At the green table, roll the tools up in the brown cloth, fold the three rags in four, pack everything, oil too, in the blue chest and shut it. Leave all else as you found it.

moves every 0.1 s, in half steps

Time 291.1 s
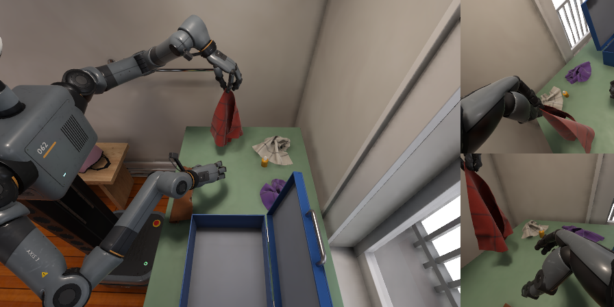C549 R475674384490571570599500514077t517500624i528593625m506594625r483593621e400656276 L494622437500600500402500521002t516454623i524446626m506426624r485426621e405619484

hold
hold
hold
hold
hold
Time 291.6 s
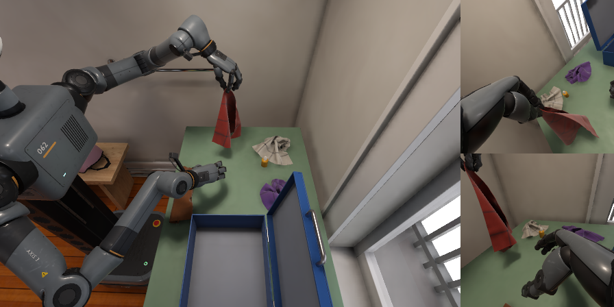C549 R475674384490571570599500514077t517500624i528593625m506594625r483593621e400656276 L494622437500600500402500521002t516454623i524446626m506426624r485426621e405619484

hold
hold
hold
hold
hold
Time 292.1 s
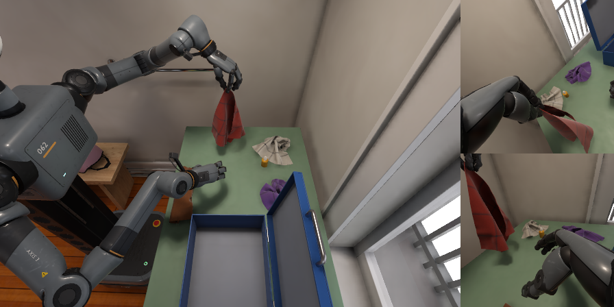C549 R475674384490571570599500514077t517500624i528593625m506594625r483593621e400656276 L494622437500600500402500521002t516454623i524446626m506426624r485426621e405619484

hold
hold
hold
hold
hold
